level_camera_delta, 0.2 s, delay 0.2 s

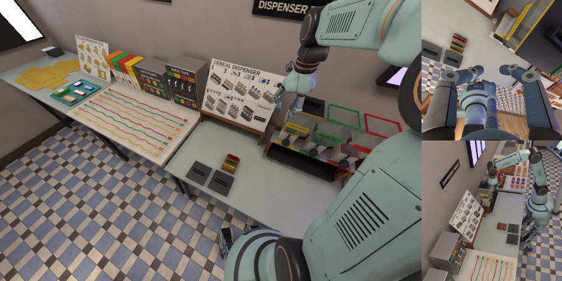R 291 361 407, 10 99 -4, 88 -11 -46, 34, tips 0 -25 146, 22 12 147, -22 13 147. Base. Camera 721, 0 81 59, 100 0 0

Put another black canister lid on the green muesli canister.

R403574472501500503499t500500500i500500500m500500499 B500500500
